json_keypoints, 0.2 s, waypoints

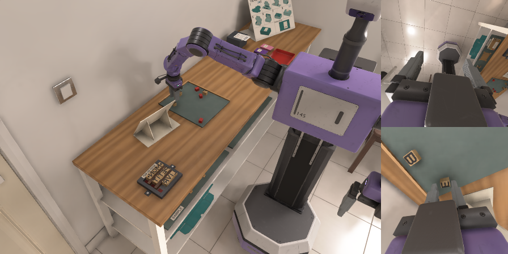R 73 -718 64, 0 0 -100, 35 94 0, 32. L 573 190 470, 0 0 -100, 0 -100 0, 94. Base. Camera 1018 36 1033, -58 -40 -71, -57 82 0
{"right": {"points": [73.0, -718.4, 184.0, 63.6, -742.1, 64.0, 81.8, -693.9, 64.1]}, "left": {"points": [573.1, 190.4, 589.6, 573.1, 133.4, 469.5, 573.2, 247.4, 469.6]}, "base": [0.0, 0.0, 0.000]}

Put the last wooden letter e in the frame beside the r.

{"right": {"points": [73.0, -717.7, 180.4, 63.7, -742.0, 60.4, 81.9, -693.8, 60.3]}, "left": {"points": [573.2, 191.3, 589.2, 573.2, 134.3, 469.2, 573.3, 248.3, 469.3]}}
